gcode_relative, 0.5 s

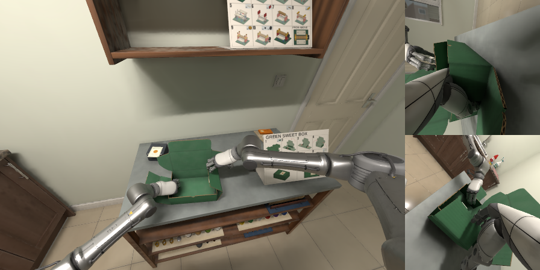R 613 -112 146, 34 -1 -94, -4 100 -3, 90, tips 10 -2 134, 25 102 136, 6 107 135, -12 104 131. L 605 154 23, 74 1 -68, -1 100 1, 0, tips 17 -41 134, 25 -55 135, 7 -55 134, -12 -54 131. Base. Camera 141 -3 716, 81 -2 -59, -3 -100 0

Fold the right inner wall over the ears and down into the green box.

T1 G91 G1 X-1.1 Y24.3 Z-18.5 A0.0 B0.0 C0.0 S89.7
T1 M100 (index) -0.3 2.3 -0.9
T1 M100 (middle) 0.4 -1.0 0.0
T2 M100 (index) 0.2 -1.3 0.8
